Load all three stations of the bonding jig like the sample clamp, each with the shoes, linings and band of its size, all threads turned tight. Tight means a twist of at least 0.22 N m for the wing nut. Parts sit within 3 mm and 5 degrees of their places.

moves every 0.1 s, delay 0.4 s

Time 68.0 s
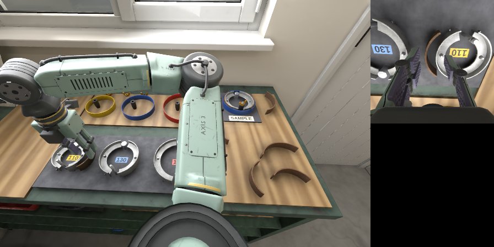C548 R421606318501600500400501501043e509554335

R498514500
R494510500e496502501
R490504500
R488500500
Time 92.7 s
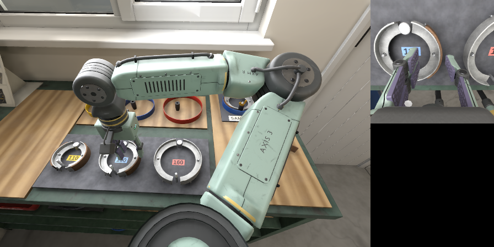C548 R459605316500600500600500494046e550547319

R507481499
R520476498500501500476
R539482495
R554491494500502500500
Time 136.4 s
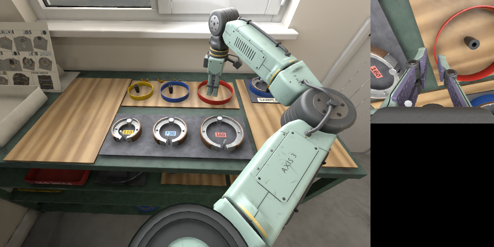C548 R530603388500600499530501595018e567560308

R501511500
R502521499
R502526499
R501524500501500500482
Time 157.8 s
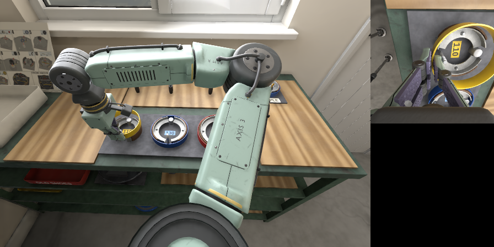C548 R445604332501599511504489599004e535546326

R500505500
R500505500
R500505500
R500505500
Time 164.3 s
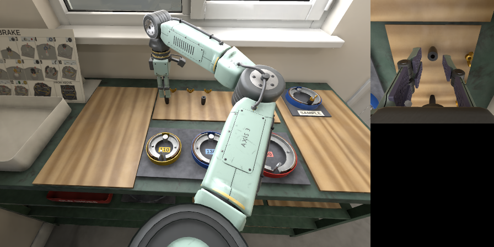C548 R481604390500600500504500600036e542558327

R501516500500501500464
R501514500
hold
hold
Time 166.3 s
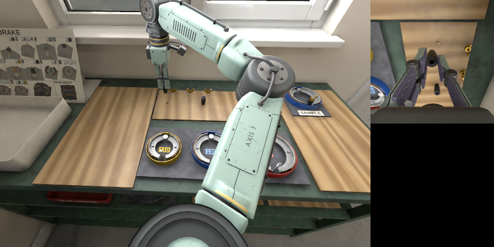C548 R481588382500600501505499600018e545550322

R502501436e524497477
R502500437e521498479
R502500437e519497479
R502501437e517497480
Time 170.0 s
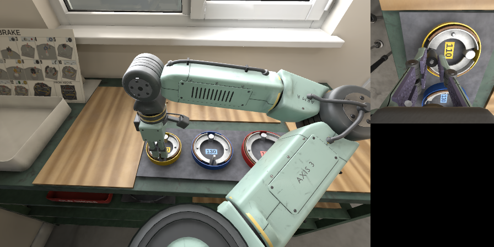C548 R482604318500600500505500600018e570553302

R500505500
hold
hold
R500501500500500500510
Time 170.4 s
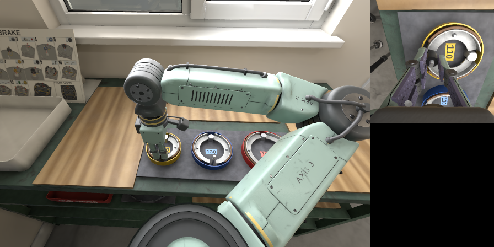C548 R482606318500600500505500600018e570554302

hold
R500500500
hold
R500497500
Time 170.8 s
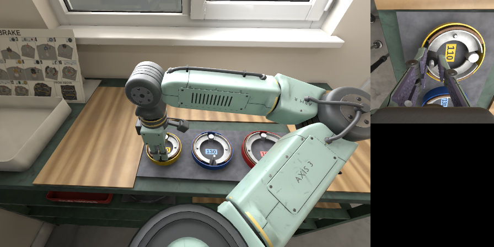C548 R482607318500600500505500600018e571554302

R500486500
R500474501500500500504
R500473505
R500481513e496491501
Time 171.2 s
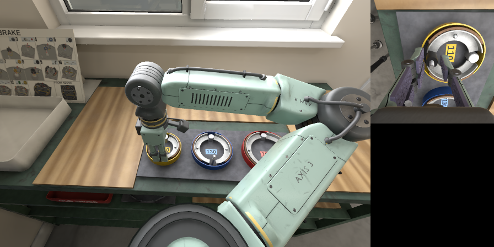C548 R482607318500600500505500600028e571554302

R501489532e495496505
R502495550500499500500e491502512
R502499562e487504517
R502500564e485505519
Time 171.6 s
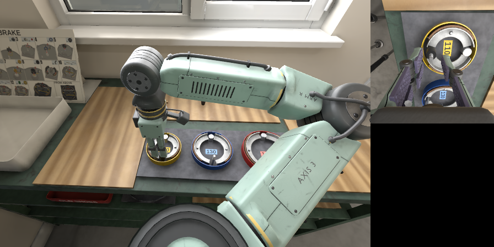C548 R482598319500600500505500600033e569551302

R503500564501499500500e482505520
R502501566e479503521
R502501567e475503523
R502500565e473503523
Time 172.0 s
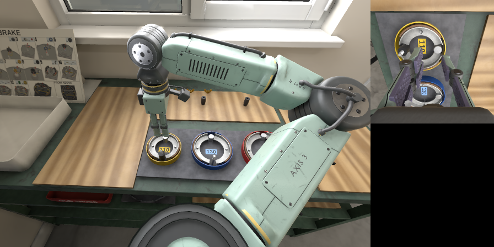C548 R483596337500600499504501600033e566551306

R503500566501499500500e469503524
R502501566e465503524
R502501567e460503524
R502502564502499499500e456503523
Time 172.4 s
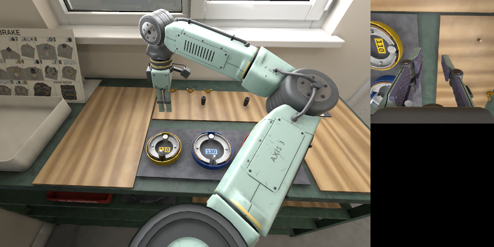C548 R484596368499600499504501600033e554553318

R502508557e457505520
R501516543e465508515
R501523527
R500526512
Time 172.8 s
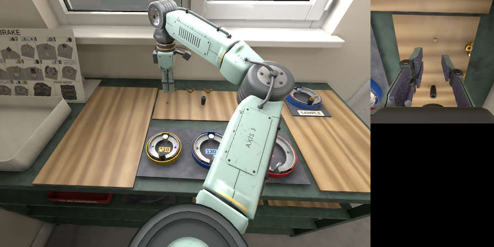C548 R485596396499600498502502600033e537555328

R500518504
hold
hold
hold
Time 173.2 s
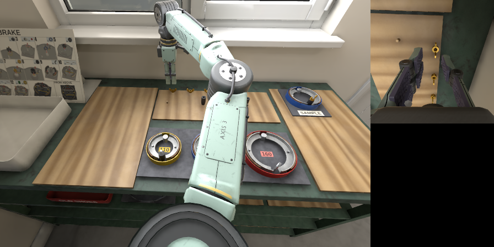C548 R486603411500600499502501600033e527559333

R501510501
R502520501500501500500
R502524500
R501521500500500500468
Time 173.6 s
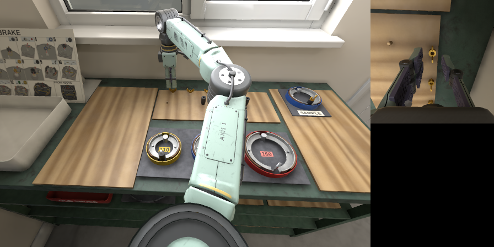C548 R486606412500600500502500600033e527560333

R500513500
hold
hold
hold
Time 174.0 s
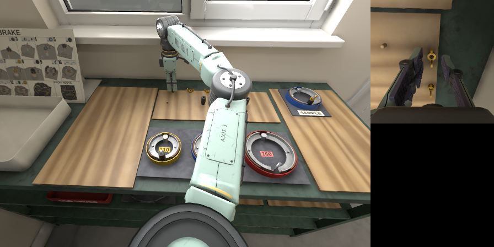C548 R486612412500600500503500600033e529564333

hold
R500498500e501495498
R500490500
R501479500
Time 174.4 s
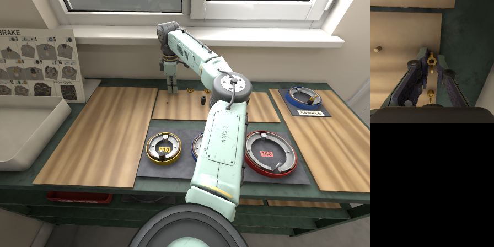C548 R486616412500600500502500600014e529566333

R500464498
R500454493500497500500
R499458479500488500500e512478491
R499471462500478500500e530483485
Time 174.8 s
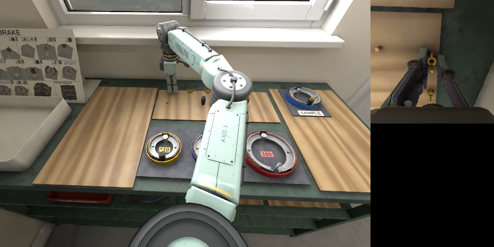C548 R486613412500600500502500600014e529563333

R499487448499471500500e541493481
R498496440499467500500e543500479
R498501436499464500500e541503478
R498501435498463500500e536493475
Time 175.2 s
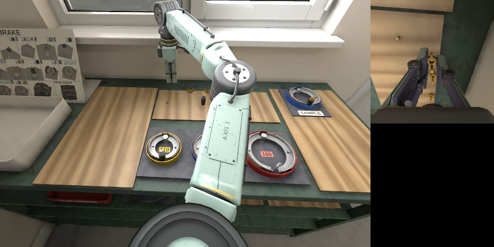C548 R486596406500600501490499600014e535555329

R498500436498464500500e531491475
R497500434498463500500e528499478
R497501435498463501500e525504480
R498501436498464500500e522495478
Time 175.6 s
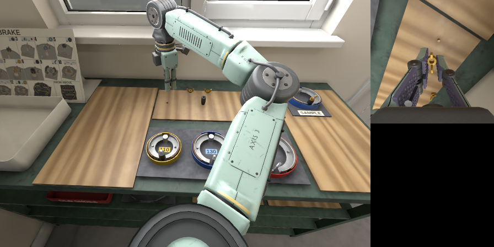C548 R485594381500600502445499583014e552553319

R497501434498463500500e520494478
R497501435498463500500e516503484
R497502438498464500500e513510490
R498504441499466500500e511499486
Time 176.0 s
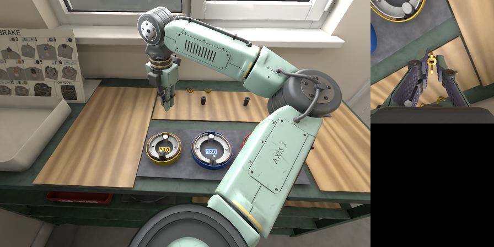C548 R484594357500600501413499550014e560553312

R498510455499475500500e509496488
R499516474498486500500e506502494
R499513489498494501500e503507499
hold
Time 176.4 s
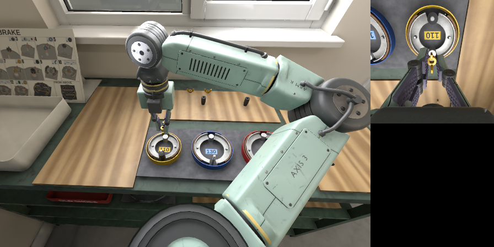C548 R483595327500600501400500493014e569552303

hold
hold
hold
R499502502
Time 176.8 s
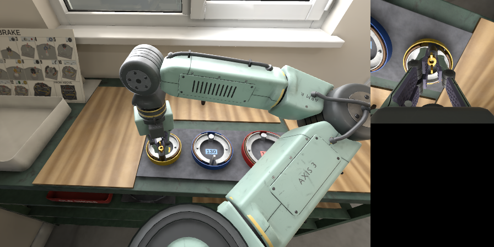C548 R482599317500600500403500474014e570553301

R498503502
R499504502
R500505501
R500505500
R500506500
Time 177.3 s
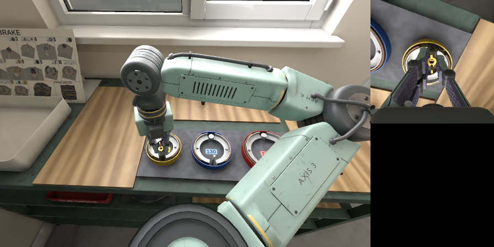C548 R482600317500600500403500474014e570553302

R500507500
R500505500500503500500
R500503500500522500500e500488494
R500501501500542500500
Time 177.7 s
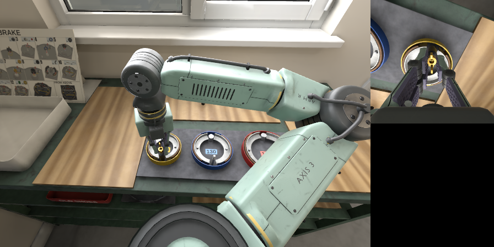C548 R482602318500600500403500474014e570554302

R500501501500553500500e499471485
R500501501500555500500e499483491
R500501501500555500500e499494497
R500501501500556500500e499499500
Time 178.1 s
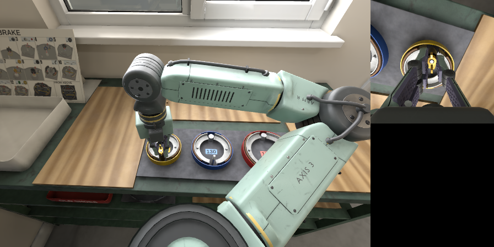C548 R482603317500600500400500495014e570550300

R500501501500555500500e500504502
R500501501500551500500e500500500
R500501501500533500500
hold
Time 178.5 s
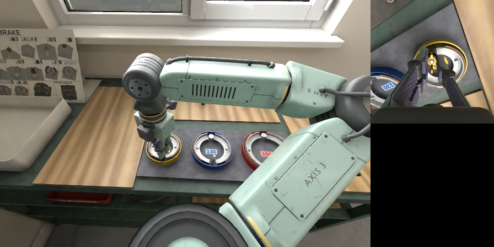C548 R482603318499600500427500568014e570545297

R500501500500502500500
hold
hold
R500501500500500499510
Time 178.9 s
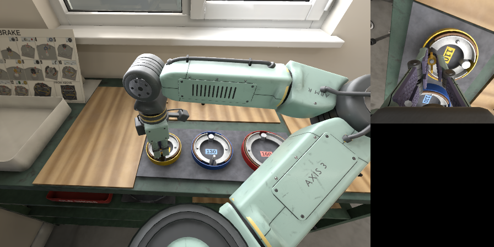C548 R482603318499600500477500597014e570545297

R500501500500500499505
hold
hold
R500499500
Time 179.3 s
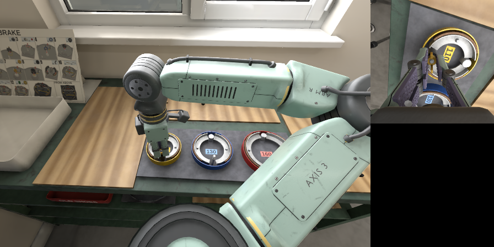C548 R482603318499600500478500597014e570545297

R500496500
R500491500
R500488500
R500488499500500500481
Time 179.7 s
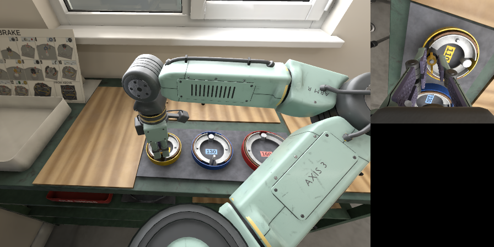C548 R482604318500600500478500598019e570544297

R501492493
R503496487
R504499486
R503502488e505500493
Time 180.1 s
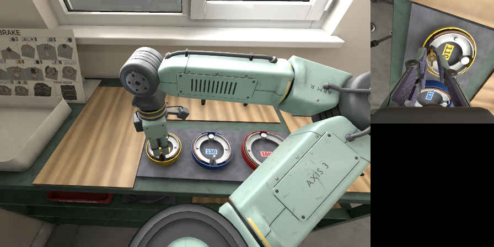C548 R482599318500600500478500597018e570543297

R502508493e503501496
R499511498
R489508501e493508517
R480503503e485510528
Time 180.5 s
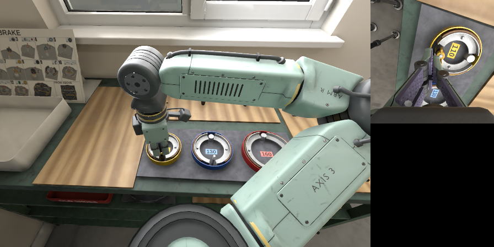C548 R483598312500600500478500597000e572543294

R477501509e480505529
R480501515e481499522
R487500522e488499514
R498500523e497502505
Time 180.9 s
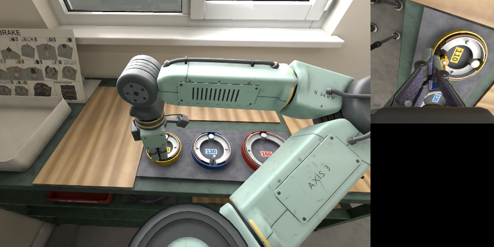C548 R481601312500600500478500597000e571544296

R514500519e510507493
R527500512e521511482
R533500509e526512476
R531500506e524511476
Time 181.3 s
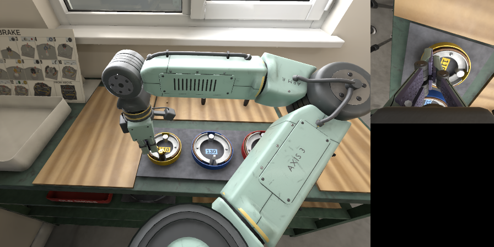C548 R474602320500600499478501597000e563546306

R524500495e519507478
R515500483e515504481
R504500476e507499489
R495501474e501496497
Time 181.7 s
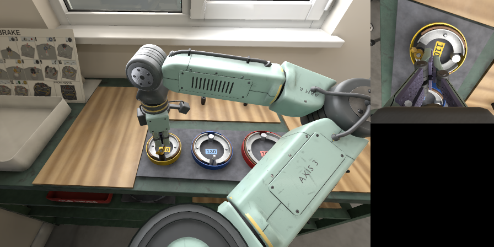C548 R486602324500600500478500598000e572550298

R485500478e494492507
R479500484e487489514
R475500492e482488520
R475501500e480489521
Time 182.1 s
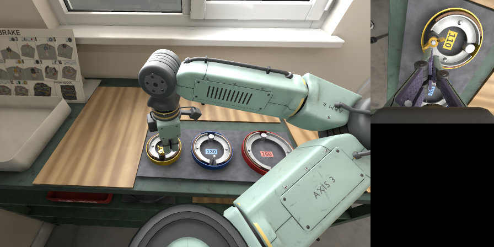C548 R489602316500600500478500598000e576551293

R476500509e480491521
R480500516e483495519
R488500522e488499513
R498500523e497502505
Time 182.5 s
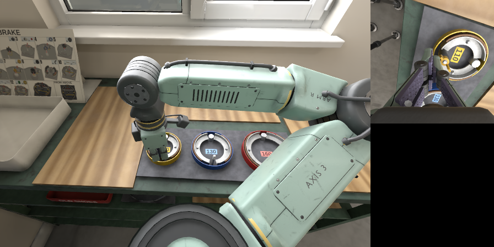C548 R479602312501600500478500597000e568546300

R513500519e510507493
R526500512e521511483
R533500509e525512477
R533500506e524512476
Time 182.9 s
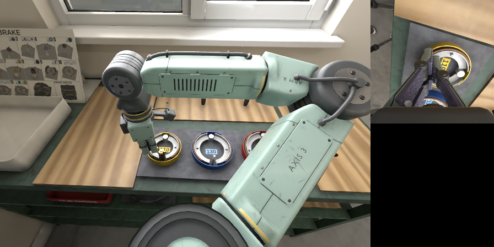C548 R474602319501600500478501598000e563544306

R525501495e520508477
R516501483e515504480
R504501475e507499488
R494500474e500495498
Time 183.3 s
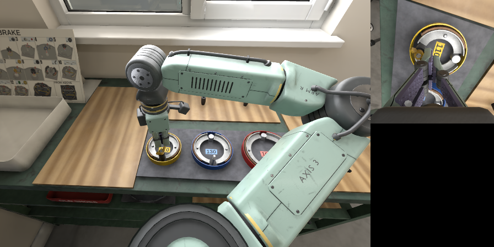C548 R486602324500600500478500598000e572550298

R485500478e493491507
R480500485e488489513
R476500492e483489519
R475500500e480489522
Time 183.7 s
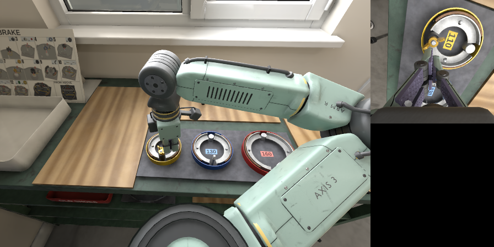C548 R489602316500600501478499598000e575550292

R476500509
R479500516e482503524
R488500522
R498501523
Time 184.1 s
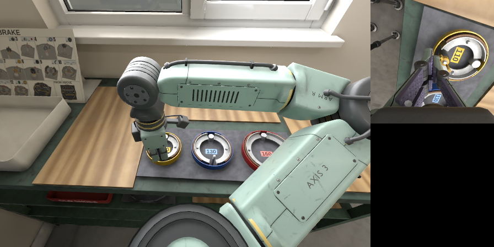C548 R480602312501600500478500597000e569545299

R514500519
R527500511
R533500509e525511476
R532500506e523509475
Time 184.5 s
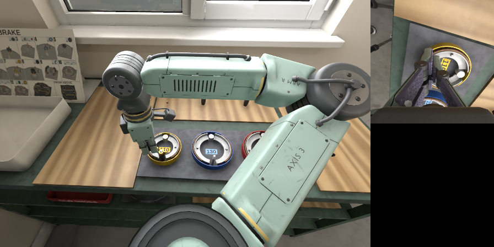C548 R474602320500600500478500598000e563546307

R525500495e519507477
R515501483e514504481
R504501476e507499489
R494500475e500494498
